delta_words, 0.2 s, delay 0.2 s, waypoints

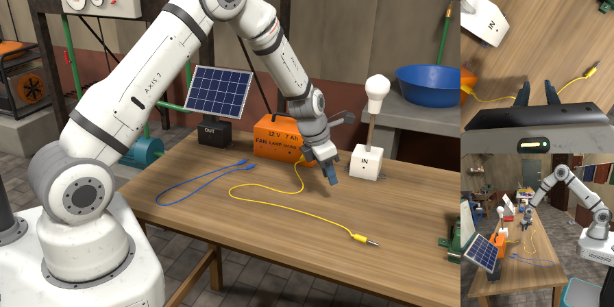R 244 584 940, 34 94 8, 20 1 -98, 30. Base. Camera 675, -1 48 88, 100 2 0

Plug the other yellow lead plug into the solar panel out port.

R right 11 near 33 cw 11 B500500500
